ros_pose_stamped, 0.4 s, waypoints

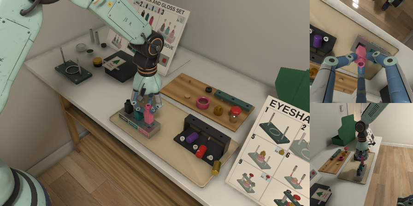R 473 5 122, 0 -1 -100, -12 99 -1, 24, tips 0 -19 146, 18 10 146, -17 10 146. Base. Camera 50 -519 766, 48 55 -68, 76 -65 0
pose: {position: {x: 0.4731, y: 0.0052, z: 0.1220}, orientation: {x: 0.061, y: -0.998, z: 0.003, w: 0.002}}
gripper: {position: 0.0237}
thumb: {thumb_x: 0.0000, thumb_y: -0.0192, thumb_z: 0.1460}
index: {index_x: 0.0179, index_y: 0.0100, index_z: 0.1463}
middle: {middle_x: -0.0174, middle_y: 0.0098, middle_z: 0.1464}
base: {forward: 0.0000, left: 0.0000, turn_left: 0.000}

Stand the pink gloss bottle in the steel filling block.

pose: {position: {x: 0.4734, y: 0.0043, z: 0.1184}, orientation: {x: 0.059, y: -0.998, z: 0.001, w: 0.005}}
gripper: {position: 0.0088}
thumb: {thumb_x: 0.0000, thumb_y: -0.0118, thumb_z: 0.1430}
index: {index_x: 0.0068, index_y: 0.0041, index_z: 0.1413}
middle: {middle_x: -0.0060, middle_y: 0.0042, middle_z: 0.1416}
base: {forward: -0.0001, left: 0.0000, turn_left: 0.000}
